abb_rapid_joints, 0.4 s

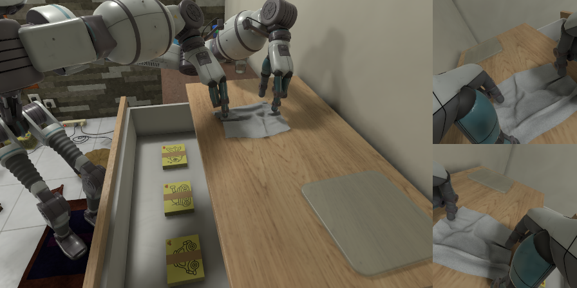R joints 143 -3 -94 84 69 -100 128, 756 266 990, 16 16 -97, 77 -64 2, 42, tips 21 15 153, 21 101 155, 9 55 93. L joints 103 46 -31 75 84 -92 -19, 859 383 990, -9 -14 -99, -76 65 -3, 49, tips 21 -10 153, 21 -106 155, 8 -54 93. Torso joints 271. Camera 1126 -306 1377, -44 65 -62, 83 56 1
T_ROB_R: MoveAbsJ [143.0,-3.1,-93.8,84.3,69.0,-100.4,127.9], vmax, fine, tool0;
T_ROB_R: g_MoveTo 42.2;
T_ROB_R: Set_thumb [21.3,15.2,153.0];
T_ROB_R: Set_index [21.1,101.2,154.7];
T_ROB_R: Set_middle [8.7,54.6,92.6];
T_ROB_L: MoveAbsJ [103.5,46.5,-30.8,75.2,84.4,-91.9,-18.8], vmax, fine, tool0;
T_ROB_L: g_MoveTo 49.0;
T_ROB_L: Set_thumb [21.4,-10.4,153.4];
T_ROB_L: Set_index [21.3,-105.7,154.9];
T_ROB_L: Set_middle [8.3,-54.0,92.9];
Set_torso [271.2];

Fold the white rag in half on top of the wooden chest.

T_ROB_R: MoveAbsJ [143.1,-2.2,-94.5,83.8,68.9,-98.8,126.0], vmax, fine, tool0;
T_ROB_R: g_MoveTo 43.0;
T_ROB_R: Set_thumb [20.8,15.1,153.0];
T_ROB_R: Set_index [21.0,101.6,154.7];
T_ROB_R: Set_middle [8.7,54.6,92.7];
T_ROB_L: MoveAbsJ [104.0,45.5,-31.3,74.3,83.4,-91.4,-18.0], vmax, fine, tool0;
T_ROB_L: g_MoveTo 63.0;
T_ROB_L: Set_thumb [21.4,-0.4,153.4];
T_ROB_L: Set_index [21.3,-114.7,154.9];
T_ROB_L: Set_middle [8.3,-54.0,93.0];
Set_torso [272.2];
